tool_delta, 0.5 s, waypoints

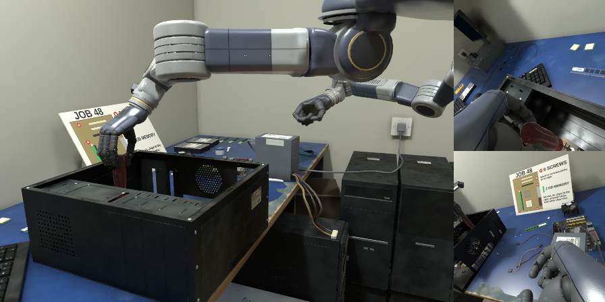R 272 196 1212, -27 56 -78, -92 9 39, 8, tips 18 30 106, 18 64 108, 7 43 74, -10 40 66, -21 40 59. L -266 226 840, -1 100 -1, 83 2 56, 23, tips 16 -28 125, 22 -67 126, 4 -64 125, -13 -59 121, -28 -61 109. Base. Camera 411, 0 24 97, 100 2 0

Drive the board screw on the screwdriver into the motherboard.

R500501500500500500501t500499500i501499500m500500500r500500499l499500499 L501497501501501604484t504471490i498522492m500506498r500499500l500499500 B500500500
